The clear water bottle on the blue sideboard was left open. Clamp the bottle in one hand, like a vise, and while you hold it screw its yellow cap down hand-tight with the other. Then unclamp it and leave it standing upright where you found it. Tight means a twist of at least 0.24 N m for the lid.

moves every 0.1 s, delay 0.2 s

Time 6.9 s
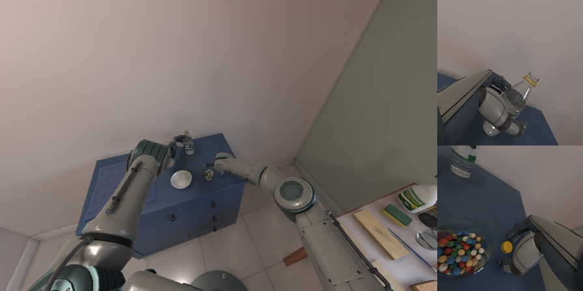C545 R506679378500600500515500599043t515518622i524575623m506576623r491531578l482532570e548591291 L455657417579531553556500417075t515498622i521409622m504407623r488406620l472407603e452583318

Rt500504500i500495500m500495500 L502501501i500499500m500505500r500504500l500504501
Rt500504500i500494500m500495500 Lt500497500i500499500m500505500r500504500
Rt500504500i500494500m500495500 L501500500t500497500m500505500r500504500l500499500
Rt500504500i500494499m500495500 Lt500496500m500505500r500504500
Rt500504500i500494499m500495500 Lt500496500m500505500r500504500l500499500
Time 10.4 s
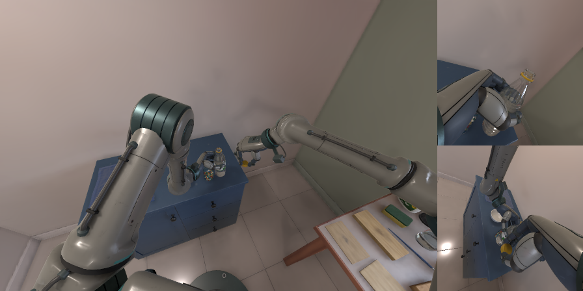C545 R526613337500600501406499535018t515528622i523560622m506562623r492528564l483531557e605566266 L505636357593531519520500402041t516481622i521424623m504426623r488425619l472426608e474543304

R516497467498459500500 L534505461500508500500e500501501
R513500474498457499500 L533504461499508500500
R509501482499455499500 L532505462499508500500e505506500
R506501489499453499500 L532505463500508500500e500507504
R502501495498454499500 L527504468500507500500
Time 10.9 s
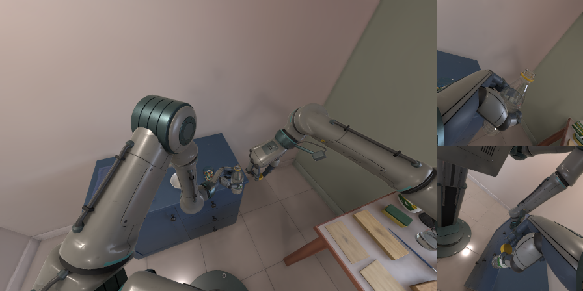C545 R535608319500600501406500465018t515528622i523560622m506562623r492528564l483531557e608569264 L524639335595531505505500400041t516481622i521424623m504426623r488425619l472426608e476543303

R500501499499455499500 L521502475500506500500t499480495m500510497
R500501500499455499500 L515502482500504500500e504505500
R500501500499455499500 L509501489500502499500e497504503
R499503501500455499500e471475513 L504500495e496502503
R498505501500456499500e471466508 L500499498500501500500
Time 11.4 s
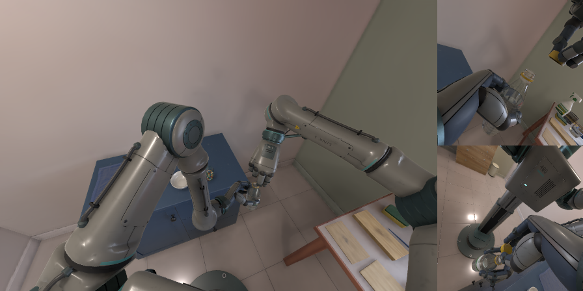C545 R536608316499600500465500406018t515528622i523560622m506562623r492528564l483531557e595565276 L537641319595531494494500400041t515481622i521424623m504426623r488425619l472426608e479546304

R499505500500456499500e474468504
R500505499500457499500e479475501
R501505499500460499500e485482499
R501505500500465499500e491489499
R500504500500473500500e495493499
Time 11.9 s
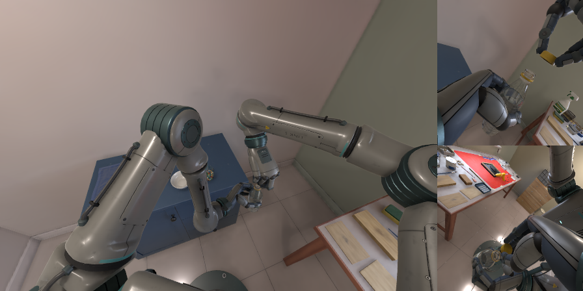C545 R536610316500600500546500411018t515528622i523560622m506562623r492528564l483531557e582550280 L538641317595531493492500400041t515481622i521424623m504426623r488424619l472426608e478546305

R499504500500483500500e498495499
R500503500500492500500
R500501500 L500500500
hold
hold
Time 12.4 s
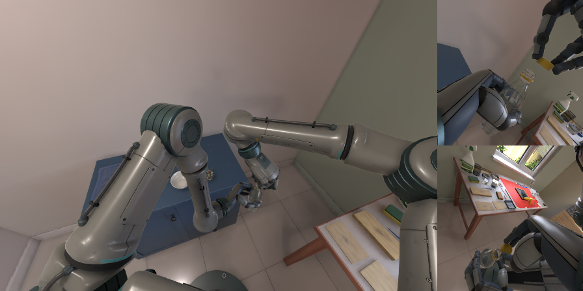C545 R536613316500600500579500438018t515528622i523560622m506562623r492528564l483531557e579547279 L538641317595531493493500400041t515481622i521424623m504426623r488424619l472426608e478546305

R499503502
R498506504e496502502
R498509505e495502503
R498510504e496503503
R499510502
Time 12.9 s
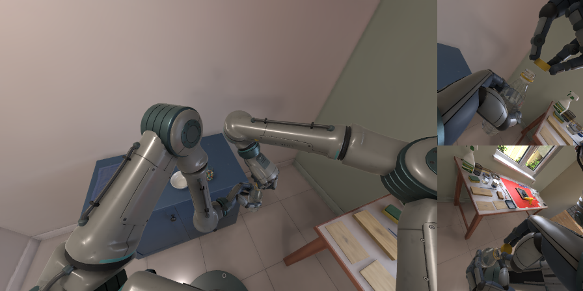C545 R536614317500600500579500438018t515528622i523560622m506562623r492528564l483531557e578547280 L538641317595531493492500400041t515481622i521424623m504426623r488424619l472426608e478546305

R500508500
R500506500
R500504500
R500502500t501523491i499492498
hold
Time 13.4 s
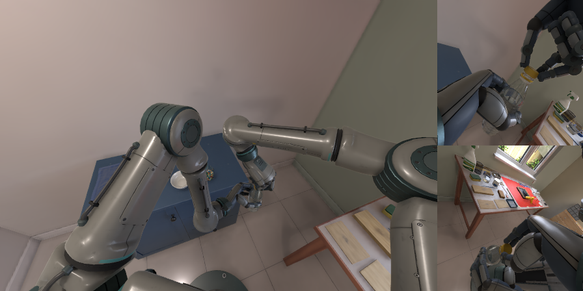C545 R535619318500600500579500438018t515528622i523560622m506562623r492528564l483531557e577550281 L538641317595531493493500400041t514481622i521425623m504426623r487424619l472426608e478546305

L500499500
hold
Rt502526489i498490497m500487494 Lt501476493i500505500m501512496
Rt503529488i498489497m499485494e496491498 Lt502474492i500506500m501513496
Rt503529487i498488496m499485493e489481495 Lt502470491i500511499m501517495l500504500
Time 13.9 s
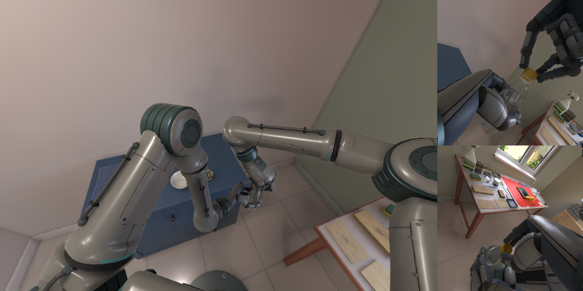C545 R536619318500600500578500438018t514528622i524560622m506562623r492528564l483531557e577550281 L538641317595531493493500400041t514481622i521425623m504426623r487424619l472426608e478546305

Re485476493
Rm500484493e483476492 Lt503469490r500506499
R500500499500504500500e484480494 Li500508499
R500501499500514501500e489490497
R500501500500525501500
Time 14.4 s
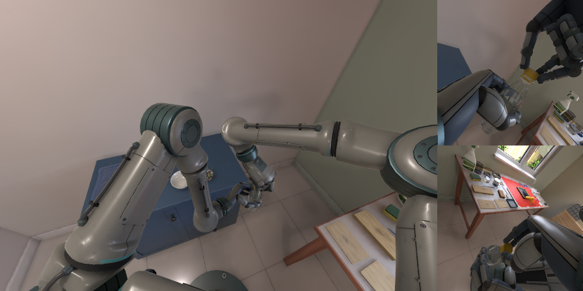C545 R536619318500600500578500438017t514530621i524560622m504563623r492528564l483531557e569538278 L538641317595531493492500400039t514481622i521427623m504428623r487425619l472429608e478546305

R500501499500536500500
R500500499500544500500
R500500499500547500500
R500501499500547501500
R499501499500545501500
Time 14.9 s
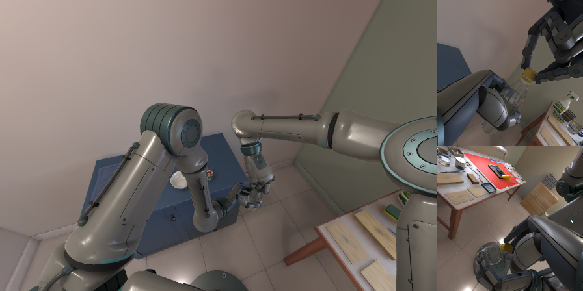C545 R535619318500600500537500407017t514530621i524560622m504563623r492528564l483531557e567537278 L538641317595531493492500400039t514481622i521427623m504428623r487425619l472429608e478546304

R499500500500545500500
R499500500500546500500
R499500500501546500500
R500501499501546501500t504526489m501483492
R500501500501546501500e526490475
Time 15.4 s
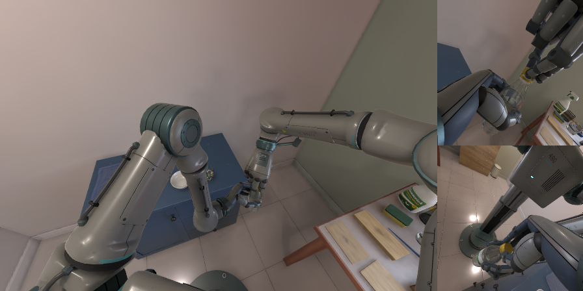C545 R535619318500600499452500412017t514530621i524560622m504563623r492528564l483531557e576535273 L538641317595531493492500400039t514481622i521427623m504428623r487425619l472429608e478546304

R499500500500546500500
R499501500500546500500
R499501501501546501500
R499500501501545501500
R500500501501546500500
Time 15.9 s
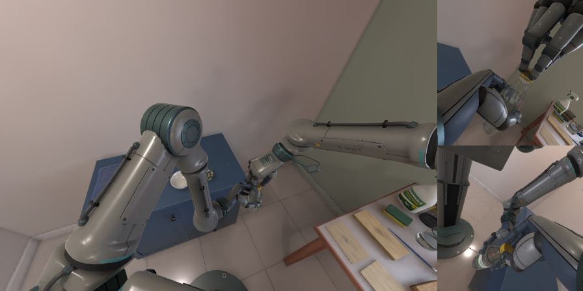C545 R534620318501600499402500481017t514530621i524560622m505563623r492528564l483531557e586528259 L538641317595531493492500400039t514481622i521426623m504428623r487425619l472429608e477546305

R500501501501547500500
R500501502501546500500
R500501502500546500500
R500501502500546500500i497487496m500482491
R501501501501541499500
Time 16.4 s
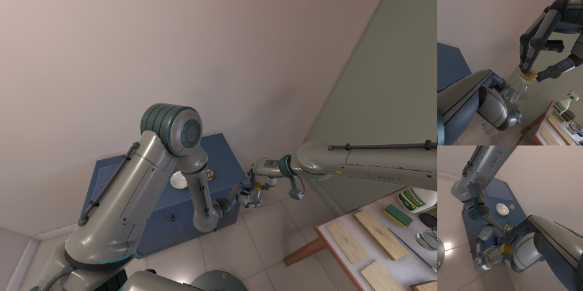C545 R534619318499600500428500569017t514530621i525560622m505563623r492528564l483531557e577514243 L538641317595531493492500400039t515481622i521426623m504428623r487425619l472429608e478546305

R500501501501527499500
R500501501500517500500
R500502501500514500500
R500502501500513500500e477498499
R498501501500512500500e489500500
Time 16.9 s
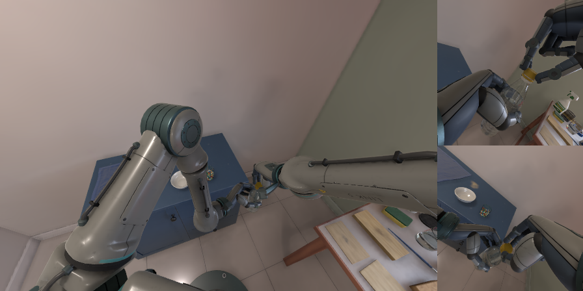C545 R535619319499600500477500597017t515530621i524560622m504563623r492528564l483531557e556508239 L538641317595531493492500400039t515481622i521426623m504428623r487425619l472429608e478546305

R498501500500513499500e496500501
R499501500500521499500e499501504
R500501501500534500500e508504511
R499502501500543500500e516508522
R499502500499545500500e516512531 Lt503469490i499510499m501516495r502505500l500501500
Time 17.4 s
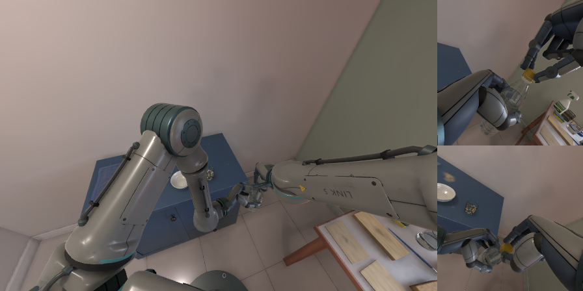C545 R535620319500600501505499600017t515530621i524560622m504563623r492528564l483531557e553507239 L538641317595531493492500400039t515481622i521426623m504428623r487426619l472429608e478546305

R498501500499539500500e512513531
R498502500500530500500
R498502500500518500500
Rt510527489
hold
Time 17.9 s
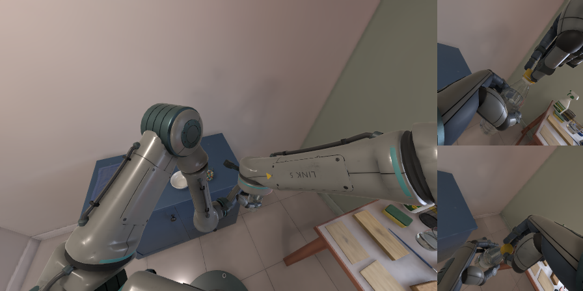C545 R536620319500600500570500571016t509530621i524559622m505563623r492528564l483531557e558512250 L538641317595531492492500400039t514481622i521426623m504428623r488425620l472429608e478546304

Rt512527489
Rt512526489i497490497 Lt505468490i500508499r500506499l499502500
Rt506513496i499495498m501491496
R498501501t499500500i501500500m500501500r500500499
Rt499498500i500502500m500502500r500500499
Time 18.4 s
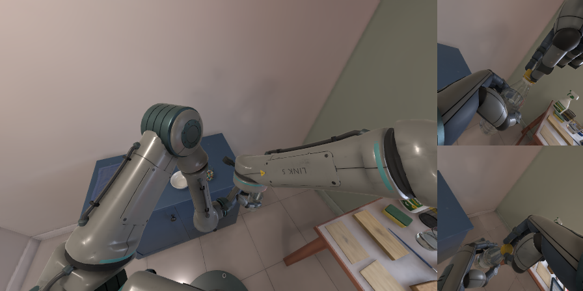C545 R536620319500600500575500567016t509530621i524559622m505563623r492528564l483531557e557512252 L538641317595531492492500400039t514481622i521427623m504428623r488425620l472429608e478546304

Rt500496500i500505500m499504500r499500500 Lt506468489l499500500
R498502501500496501500r499500500
R497502500500490501500r501500500
R497502500500485500500r501500500 Lt503467489l501500500
R497501500500482500500i500501501
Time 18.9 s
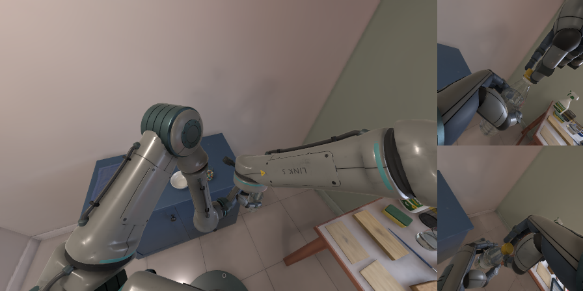C545 R536620319500600500572500569025t508525621i525563622m505568623r492528565l483531557e558512251 L538641317595531493492500400039t516482622i521427623m504429623r487427619l471429608e478546304

R497501500500486500500
R498501501500493501500
hold
R498500501499499500500
Ri499500499
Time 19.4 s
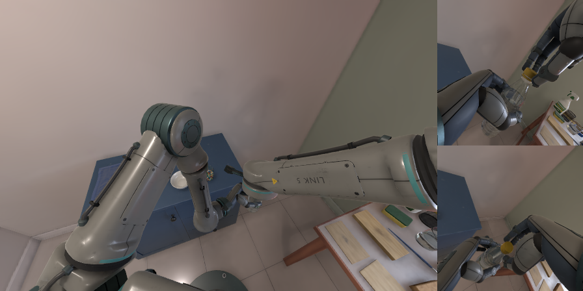C545 R535621319500600500557500582027t508525621i525564623m505568623r493528565l483531557e561512250 L538641317595531493493500400039t516482622i521427623m504429623r487427619l473429608e478546305

hold
hold
R500500500
R501500501
Ri500499500 Lt501468489l500501500
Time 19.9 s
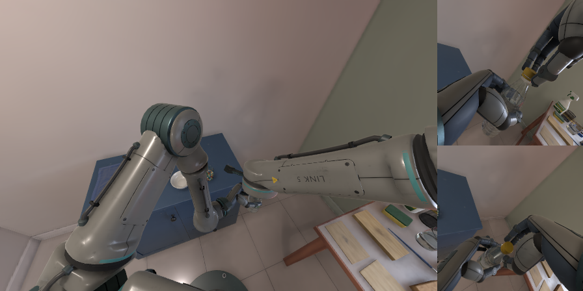C545 R535621319500600500556500583027t508525621i524564622m505568623r493528565l483531557e562512250 L538641317595531493493500400039t516482622i521427623m504429623r487427619l473429608e478546305

hold
hold
Rt507505501i500501501m502495500r498503513l499501514
hold
Rt505505501i500500501m501495500
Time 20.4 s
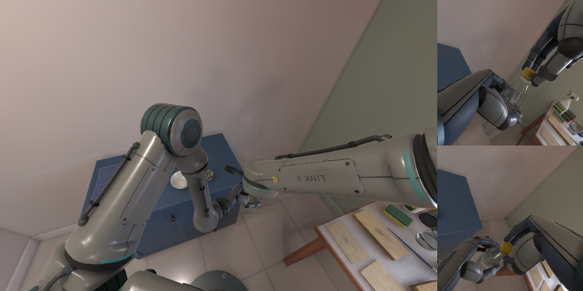C545 R535621319500600499556500583027t508525621i524564622m505568623r493528565l483531557e562512250 L538641317595531493493500400039t516482622i521427623m504429623r487427619l473430608e478546305

Rt502499500i500497500m500494500
Ri500495500m500494500
Ri499500500m500494500
Rt502514497i499496499m500496498r500500499l501500500 Lt500468490
R500500500t504531489i498488497m499490494r501499496l501500497
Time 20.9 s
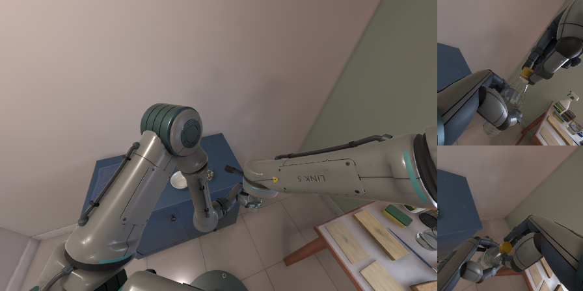C545 R535621319500600500556500583021t514526622i524563623m506561624r491531578l482532570e562512250 L538641317595531493492500400039t516481622i521427623m504428623r487427619l473430608e478546305

Rt505535485i498484495m499487492l502499496
Rt505532486i497483495m499486493r500499496
Rt505532486i496481494m499484493r500499496l502499496
Rt506532485i496480494m499484492r500499496l501499496
Rt506533484r500499496l501499496 Lt499469489r501505499
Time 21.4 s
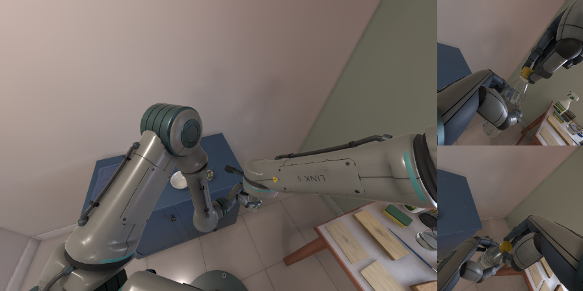C545 R535621319500600499556500583016t513530622i525563623m506559622r492531575l483531566e562512250 L538641317595531493493500400039t516481622i521426623m504428623r487427619l473430608e478546305

Rt507534483r500499496l501500496
Rt507536482r500499496
R500500500501502500500i497480493m500485492r500499496l500500498
R500500500501508500500r500499496l500500498
R500500500500515500500
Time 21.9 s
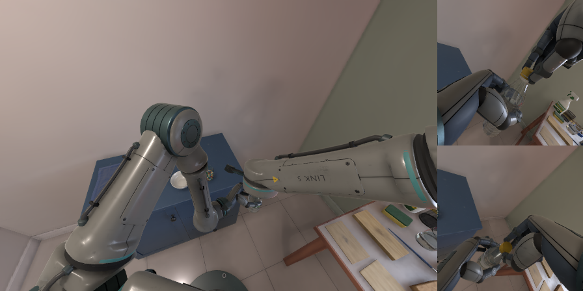C545 R535621319500600499556500583016t513529622i524562623m505558622r492529570l484530560e562512250 L538641317595531493493500400039t516481622i521426623m504428623r488426619l473430608e478546305

R500500501500517500500t509539479i494478492m502482490r500500496l500501499
R500500501500516500500t511541477i493476491m503481490l500501499 Lt498469489m501516494
R500499500500515500500m501481489r500500497
R500499500500514500500r500500497
R500500500500513500500t514541477
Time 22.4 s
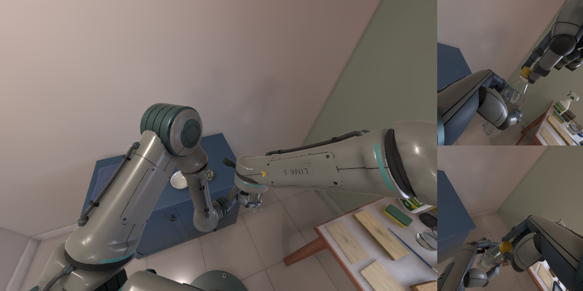C545 R535621319500600500574500567013t510531621i528560622m505558622r492528566l483531557e558513253 L538641317595531493492500400039t516481622i521426623m504428623r488426619l473430608e478546305

R500500500500512500500
R500500500500511500500t518542476i498477492
R500499500500509500500
R499499500500505500500
Rt518542475i490480492m497482490
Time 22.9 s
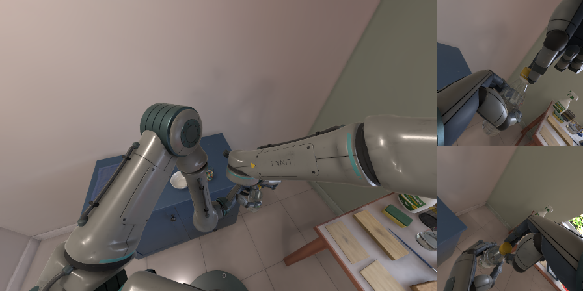C545 R535621319500600500588500548013t506531621i524560622m507558622r492528564l483531556e554515256 L538641317595531493492500400039t515480622i521426623m504428623r488426619l473430608e478546305

hold
Rt520542474i490479491
Rt515532485i493483493m498487493
Rt505510497i499494498m499496498r500500499
Rt500499500i503499500m500501500r500500501
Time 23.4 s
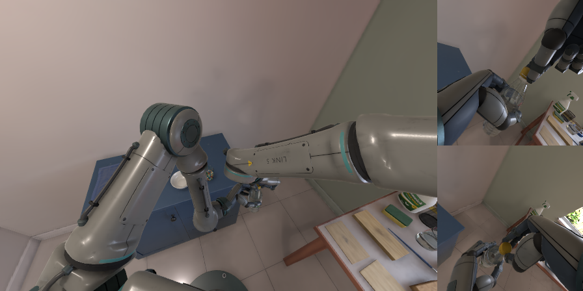C545 R535621319500600500590500544012t507531621i526559622m507558622r492528564l483531556e553515257 L538641317595531493492500400039t515480622i521426623m504428623r488426620l473430608e478546305

Rt500497500i501502501m501502500r499500500
Rt501496500i500505501m501504500r500500501l500500501
R500500500t506487500i498519501m500516500r500500504l500500502
Rt509488500i498515501m499517500r500502509l500500508
Rt510490500i497508500m499508500l500499508
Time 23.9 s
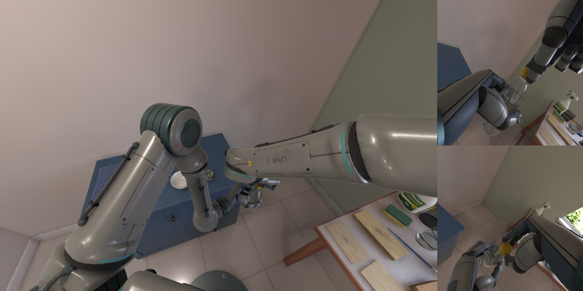C545 R535621319500600500590500544019t506527621i528561623m508561622r492528565l483531557e553515257 L538641317595531493492500400039t515480622i521426623m504428623r488426620l473430608e478546305

Rt504502500i497499499m499499500r499502508l499501510
Rt501506500r499501503
Rr499501503
R500500500t500503500r500501502l500501502
Rl500501502
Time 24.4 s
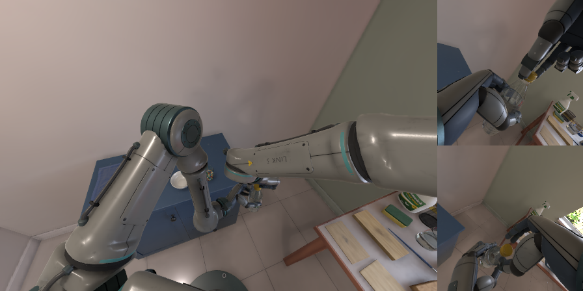C545 R535621319500600500590500544038t515520621i524573623m507573623r491531576l482531568e553515257 L538641317595531493492500400039t514481622i521427623m504428623r488426620l473430608e478546305

hold
hold
hold
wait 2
R498500499
R497500499
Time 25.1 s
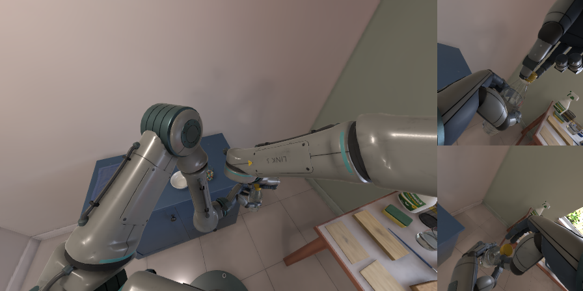C545 R535621319500600500590500544036t515522621i524573623m507572623r491532578l482532570e553515257 L538641317595531493492500400039t514481622i521427623m504428623r488426620l473430608e478546305

R498500499
hold
hold
hold
Rt500504500i500495500m500495500
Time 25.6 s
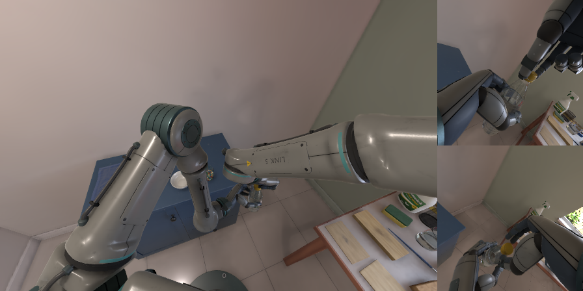C545 R534621319500600500590500544036t515522621i524573623m507572623r491532578l482532570e553515257 L538641317595531493492500400039t514481622i521427623m504428623r488426620l473430608e478546305

hold
Ri500495500m500495500 Lt501469490l499500500
Rt500503500i500495500m500495500
Rt500503500i500495500m500495500
Rt500503500i500495499m500495500
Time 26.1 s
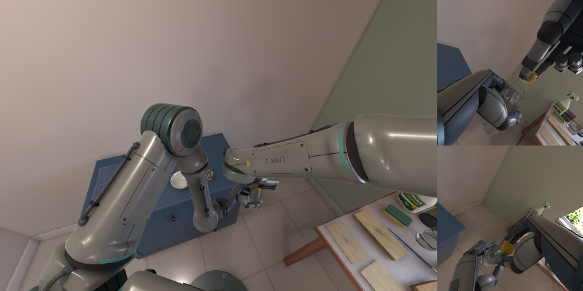C545 R534621319500600500590500544027t515525622i524568623m507567623r491532578l482532570e553515257 L538641317595531493493500400039t514481622i521427623m504428623r488426620l472430608e478546305

Rt500499500i500495499m500497500
Ri500496499m499500500
Ri500498500
hold
hold
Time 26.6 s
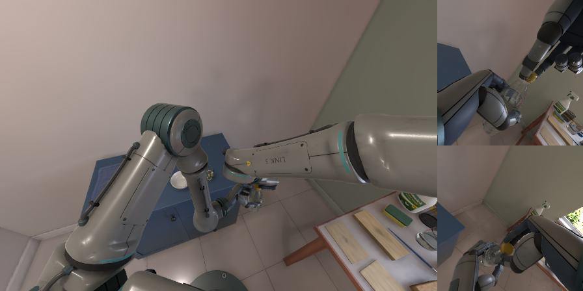C545 R534621319500600500590500544022t515525622i524561622m507563623r491532578l482532570e553515257 L538641317595531493492500400039t514481622i521427623m504428623r488426620l472430608e478546305

Ri500498500
Ri500497499
Rt500506499i499499500m500497499
Rt501514496i499496499m500493497r500499496l501500498
Rt501516496i498495499m500492497l502499496
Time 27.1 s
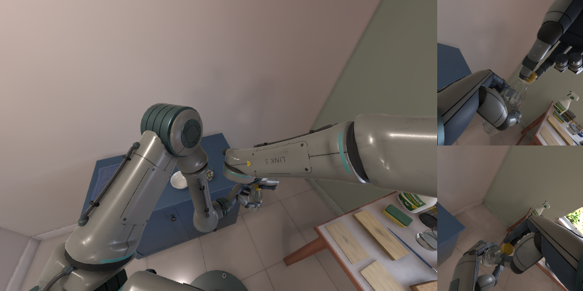C545 R534621319500600500590500544022t515524622i524560622m506564623r491532578l482532570e553515257 L538641317595531493493500400039t514481622i521427623m504428623r488426620l472430608e478546305

Rt501515496i499493498m500492497r500499496
Rt501517494i498491497m500491496r500499496l502500496
Rt502520493i498490497m500489495r500499496l501499496 Lt502469490i500507499l501500500
Rr500499496l501499496
Rr500499496l501499496
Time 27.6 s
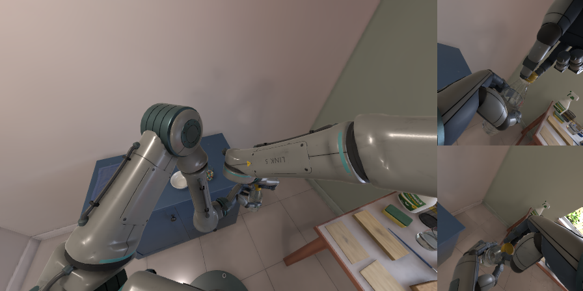C545 R534621319500600500590500544018t515528621i524560622m506563623r492530574l483531566e553515257 L538641317595531493492500400039t514481622i521427623m504428623r488426620l472430608e478546305

R500499499500504500500r500499496l501500496
R500499499500511500500r500499496
R500500500500514500500r500499496l500500498
R500500500500514500500r500500496l500500498e490504505
R500500500500514500500t504523491i499490497m499487494r500500496
